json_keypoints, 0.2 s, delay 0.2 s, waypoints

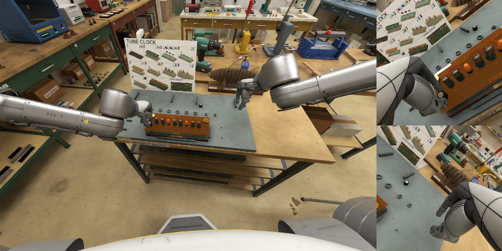R 567 -262 160, 0 0 -100, 100 -1 0, 12, tips 15 31 134, 16 70 135, 7 47 80, -11 44 72. L 548 144 89, 0 0 -100, -98 19 0, 5, tips 16 -35 134, 17 -65 135, 7 -49 68, -11 -46 60. Base. Head -4 50. Camera 132 -6 549, 64 -5 -77, -7 -100 0
{"right": {"points": [567.3, -262.0, 279.9, 551.4, -261.8, 159.9, 583.1, -262.1, 159.9], "thumb": [15.3, 30.9, 134.3], "index": [16.2, 70.4, 135.4], "middle": [6.9, 47.2, 79.8], "ring": [-10.7, 43.7, 71.5]}, "left": {"points": [548.1, 144.3, 208.8, 535.9, 146.2, 88.7, 560.9, 141.2, 88.8], "thumb": [16.1, -35.2, 133.6], "index": [16.7, -65.2, 135.2], "middle": [7.2, -48.5, 67.7], "ring": [-10.9, -46.3, 60.2]}, "base": [0.0, 0.0, 0.000], "head": [-0.071, 0.868]}

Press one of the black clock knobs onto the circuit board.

{"right": {"points": [567.6, -262.0, 279.5, 551.8, -261.5, 159.5, 583.2, -262.0, 159.5], "thumb": [15.6, 30.9, 134.3], "index": [16.0, 70.6, 135.6], "middle": [6.6, 46.5, 80.3], "ring": [-10.6, 43.7, 71.6]}, "left": {"points": [548.5, 143.2, 208.8, 534.7, 146.2, 88.8, 562.0, 141.2, 88.8], "thumb": [16.1, -34.1, 133.6], "index": [16.8, -66.2, 135.3], "middle": [7.1, -48.3, 68.4], "ring": [-10.9, -45.9, 60.4]}, "base": [-0.1, 0.0, 0.000], "head": [-0.055, 0.865]}
